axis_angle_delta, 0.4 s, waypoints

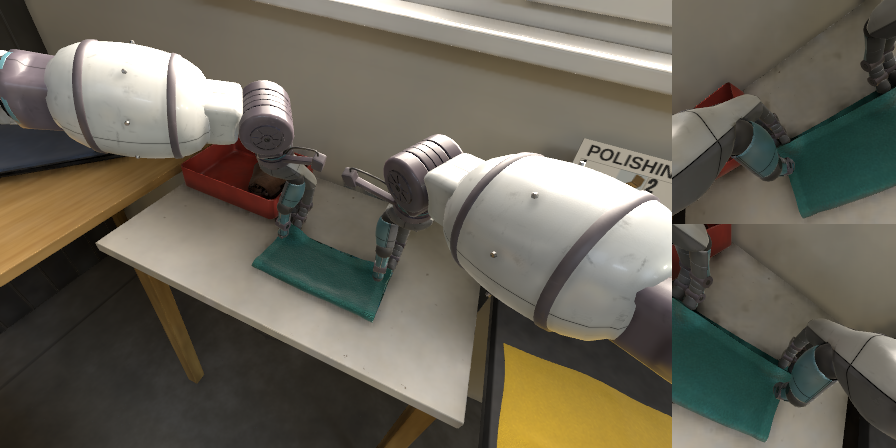R 764 -125 41, -31 -1 -95, 95 0 -31, 27, tips 21 34 153, 30 82 154, 6 82 154. L 770 86 43, -31 0 -95, -95 -1 31, 26, tips 21 -35 154, 30 -81 154, 6 -81 155. Base. Camera 335 -158 514, 70 23 -68, 40 -91 11

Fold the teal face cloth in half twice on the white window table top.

right position: -0.9 -1.4 6.0; rotation: 0.03 -0.97 0.24 12.6; gripper: 5.9; thumb: 0.0 -1.7 0.0; index: 0.0 1.7 0.0; middle: 0.0 1.7 0.0
left position: -0.1 0.0 5.9; rotation: 0.00 -0.97 -0.24 12.6; gripper: 5.6; thumb: 0.0 1.6 0.0; index: 0.0 -1.6 0.0; middle: 0.0 -1.6 0.0
base: 0.0 0.0 0.0
